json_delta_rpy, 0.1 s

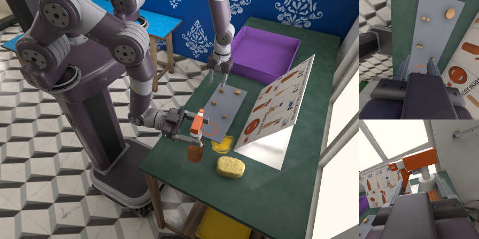R 496 -67 217, 99 15 0, 15 -97 -18, 76. L 423 262 152, -1 -1 -100, 100 2 -1, 46. Base. Camera 656 -504 814, -31 57 -76, 88 48 0

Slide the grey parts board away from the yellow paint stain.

{"right": {"position": {"x": 2.6, "y": -21.2, "z": 3.1}, "rotation": {"roll": -0.1, "pitch": 0.4, "yaw": -2.9}, "grip": 0.79}, "left": {"position": {"x": 0.2, "y": -0.3, "z": -20.5}}}
